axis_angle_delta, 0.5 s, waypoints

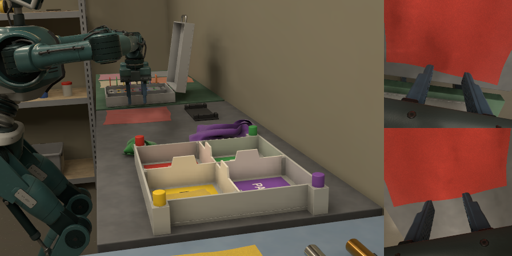R 420 -92 80, 0 2 -100, 100 -5 0, 44. L 431 99 78, -1 0 -100, -100 6 1, 44. Base. Camera 304 -1761 401, 18 95 -25, 98 -20 -4

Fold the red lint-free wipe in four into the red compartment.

right position: -0.4 0.0 -6.8; rotation: 0.00 0.00 -1.00 1.5
left position: 0.1 0.1 -6.5; rotation: 0.00 0.00 -1.00 1.5
base: 0.0 0.0 0.0
